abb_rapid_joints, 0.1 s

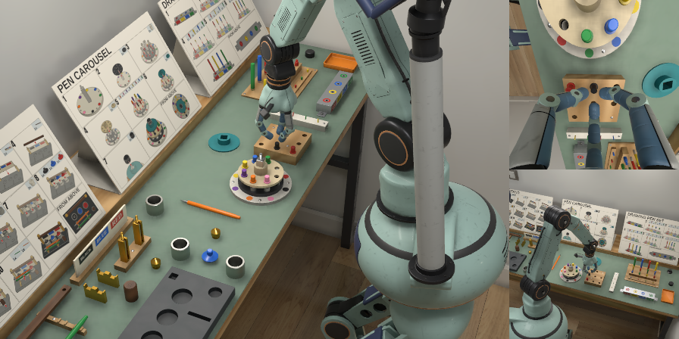R joints 36 20 122 11 30 -7, 306 -239 74, 1 0 -100, 78 -62 0, 20, tips 0 -18 146, 15 9 146, -15 9 147. Torso joints 248. Base. Camera -34 1311 1187, 20 -77 -61, -97 -25 0
MoveAbsJ [36.1,20.2,122.4,11.0,30.2,-6.9], vmax, fine, tool0;
g_MoveTo 19.5;
Set_thumb [0.0,-18.0,146.3];
Set_index [15.3,8.6,146.2];
Set_middle [-15.2,9.0,146.6];
Set_torso [248.4];
Set_base [0.0,0.0,0.0];

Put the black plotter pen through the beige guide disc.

MoveAbsJ [36.0,22.5,122.5,11.9,27.9,-7.7], vmax, fine, tool0;
Set_thumb [0.0,-18.1,146.3];
Set_index [14.9,7.9,146.2];
Set_middle [-14.8,8.3,146.6];
Set_base [-0.1,-0.1,0.0];
